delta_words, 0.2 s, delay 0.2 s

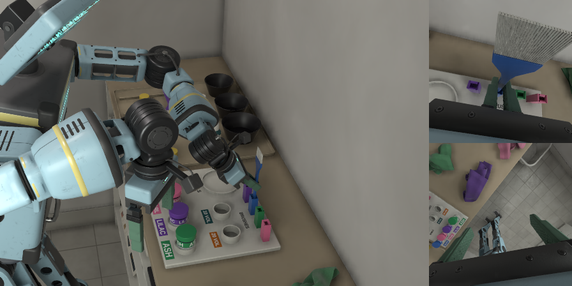R -77 753 806, 0 100 0, -37 0 -93, 110. L 160 1076 1322, 68 71 17, 25 -1 -97, 11. Base. Camera 1194, 3 58 81, 100 -4 0

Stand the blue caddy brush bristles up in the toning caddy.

R right 0 L down 17 tipaway 0 close 4 B500500500
